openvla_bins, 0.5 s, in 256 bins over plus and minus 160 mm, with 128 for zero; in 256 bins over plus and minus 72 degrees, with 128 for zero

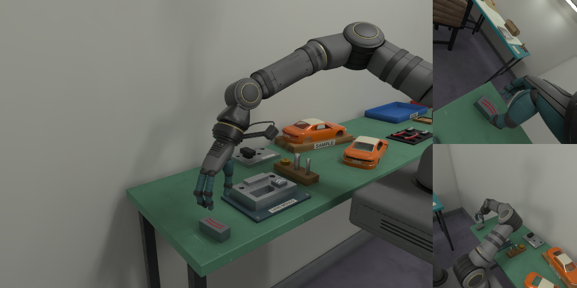R 2 108 652, 4 94 35, -65 28 -70, 44, tips 13 11 104, 20 68 105, 5 68 105. Base. Camera 413, -2 -94 -35

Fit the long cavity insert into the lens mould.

127 140 131 128 129 128 140 128 128 128 128 128 128 128 128 128 128 128 128
